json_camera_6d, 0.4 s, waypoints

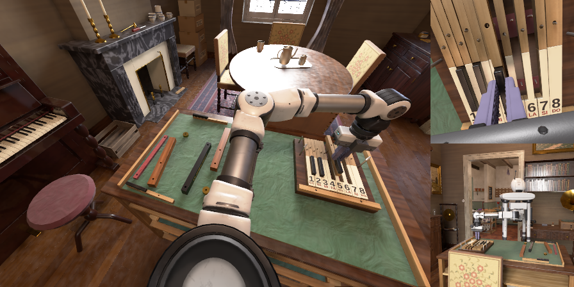R 454 49 580, -1 68 73, 96 20 -18, 10. Base. Head -1 47. Camera 573, 0 -68 -74
{"arm": {"position": [0.454, 0.049, 0.580], "rotation": [0.269, -0.703, 0.659, 0.963, 0.203, -0.177], "gripper": 0.010}, "base": [0.000, 0.000, 0.000], "head": [-0.018, 0.829]}

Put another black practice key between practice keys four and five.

{"arm": {"position": [0.457, 0.055, 0.585], "rotation": [0.291, -0.703, 0.649, 0.957, 0.216, -0.195], "gripper": 0.000}, "base": [0.000, 0.000, 0.000], "head": [-0.015, 0.827]}
